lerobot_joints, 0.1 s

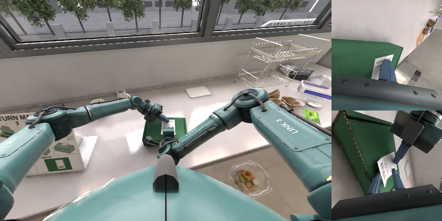R joints 79 8 -125 112 15 -94 37, 430 -14 931, 83 -2 -56, 56 0 83, 28. L joints 66 26 -90 70 123 -45 18, 517 -6 922, -2 -77 -64, -1 -64 77, 0. Torso joints 493. Base. Head 0 46. Camera 109 0 1422, 70 0 -72, 0 -100 0
{"right_j1.pos": 78.6, "right_j2.pos": 7.6, "right_j3.pos": -124.8, "right_j4.pos": 111.9, "right_j5.pos": 15.1, "right_j6.pos": -93.6, "right_j7.pos": 36.7, "right_grip.pos": 26, "left_j1.pos": 65.6, "left_j2.pos": 26.3, "left_j3.pos": -89.9, "left_j4.pos": 70.3, "left_j5.pos": 122.8, "left_j6.pos": -44.5, "left_j7.pos": 17.5, "left_grip.pos": 0, "t1.pos": 493.1, "forward.pos": 0.0, "left.pos": 0.0, "turn_left.pos": 0.0, "pan.pos": 0.0, "tilt.pos": 45.8}

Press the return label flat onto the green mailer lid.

{"right_j1.pos": 77.9, "right_j2.pos": 7.3, "right_j3.pos": -124.8, "right_j4.pos": 113.6, "right_j5.pos": 15.0, "right_j6.pos": -95.6, "right_j7.pos": 37.1, "right_grip.pos": 26, "left_j1.pos": 65.7, "left_j2.pos": 26.3, "left_j3.pos": -90.1, "left_j4.pos": 70.3, "left_j5.pos": 122.7, "left_j6.pos": -44.4, "left_j7.pos": 17.8, "left_grip.pos": 0, "t1.pos": 493.0, "forward.pos": 0.0, "left.pos": 0.0, "turn_left.pos": 0.0, "pan.pos": 0.0, "tilt.pos": 45.8}
